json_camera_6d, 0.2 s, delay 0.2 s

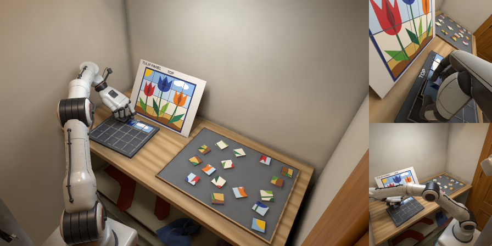R -322 -32 1333, 3 70 71, 88 32 -36, 25, tips 24 34 156, 24 96 157, 9 64 89, -14 60 80, -31 60 73. Base. Camera 858, 4 -78 -62
{"arm": {"position": [-0.322, -0.032, 1.333], "rotation": [0.479, -0.634, 0.607, 0.877, 0.322, -0.356], "gripper": 0.025, "thumb": [0.024, 0.034, 0.156], "index": [0.024, 0.096, 0.157], "middle": [0.009, 0.064, 0.089], "ring": [-0.014, 0.060, 0.080], "little": [-0.031, 0.060, 0.073]}, "base": [0.000, 0.000, 0.000]}

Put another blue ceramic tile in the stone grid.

{"arm": {"position": [-0.322, -0.033, 1.335], "rotation": [0.477, -0.630, 0.613, 0.879, 0.327, -0.347], "gripper": 0.010, "thumb": [0.024, 0.040, 0.154], "index": [0.025, 0.088, 0.154], "middle": [0.009, 0.064, 0.089], "ring": [-0.015, 0.059, 0.080], "little": [-0.031, 0.060, 0.073]}, "base": [0.000, 0.000, 0.000]}
